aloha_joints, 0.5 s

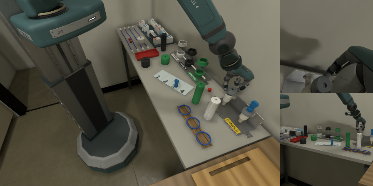R joints -27 76 62 5 0, 688 339 123, -1 0 -100, 89 45 0, 20, tips 14 22 124, 15 69 125, 7 45 62. Torso joints 865. Base. Camera 680 -213 576, -47 49 -73, 77 64 -7
[-0.473, 1.329, 1.090, 0.081, 0.004, 0.20, 0.014, 0.022, 0.124, 0.015, 0.069, 0.125, 0.007, 0.045, 0.062, 0.865, 0.000, 0.000, 0.000]

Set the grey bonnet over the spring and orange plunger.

[-0.471, 1.363, 1.063, 0.074, 0.003, 0.05, 0.015, 0.038, 0.120, 0.017, 0.054, 0.121, 0.007, 0.045, 0.062, 0.865, 0.000, 0.000, 0.000]
